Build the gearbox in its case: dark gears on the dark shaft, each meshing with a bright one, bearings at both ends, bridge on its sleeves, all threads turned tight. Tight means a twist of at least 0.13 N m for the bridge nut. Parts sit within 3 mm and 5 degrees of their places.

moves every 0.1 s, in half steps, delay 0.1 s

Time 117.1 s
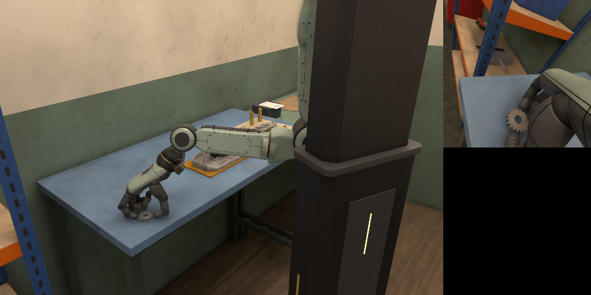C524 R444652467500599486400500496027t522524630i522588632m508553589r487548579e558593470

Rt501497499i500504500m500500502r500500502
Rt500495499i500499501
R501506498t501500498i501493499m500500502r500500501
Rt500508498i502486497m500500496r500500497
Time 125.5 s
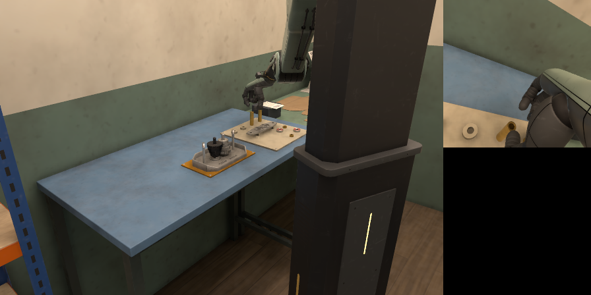C524 R535630649488599493449500586025t522526629i522587630m508553589r487548580e556562545

hold
hold
hold
R500522500t500504499i500497500
R500542500t500502499i500499500
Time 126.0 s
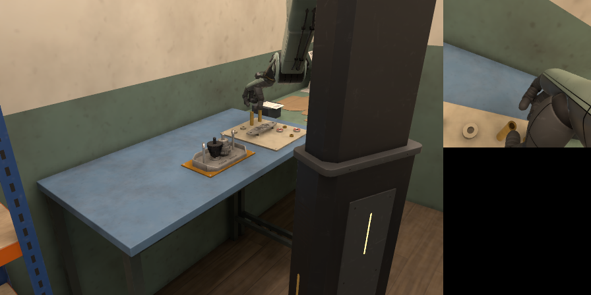C524 R535630649488599493450500587025t522526629i522587630m508553589r487548580e556562544

R500542500t501506498i501495498m500500498r500501498
R500532500t500501500i500498500m500500501r500501500
R500518500t500502500i500496500m500500499r500500499
Rt500498501i500500501m500500501r500500501
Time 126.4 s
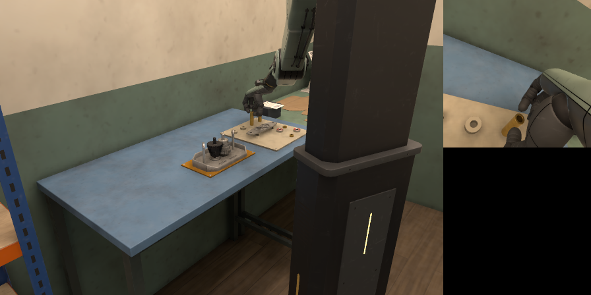C524 R535639649488599493450500586018t523531628i523583629m508553589r487549579e556560547

Rt500501500i500498500
Rt500499500i500501500r500500501
Rt500501500i500499500
Rt500504500i501496500
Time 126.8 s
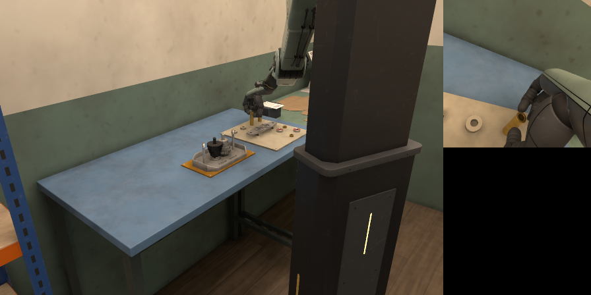C524 R535639649488599493450500586018t523530628i523582630m508553589r487549580e556559547

hold
Rt499504500i500496501
Rt500503500i500496501
Rt500502500i500496500
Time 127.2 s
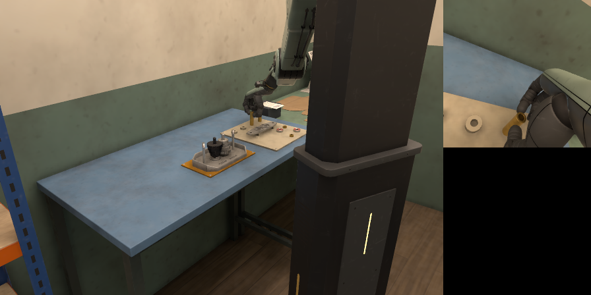C524 R535639649488599493450500586011t522534629i523577631m508553589r487549580e556560547

Rt500502500i501495500
Rt500502500i501495500
Rt500503500i501495500
Rt500503500i500498500
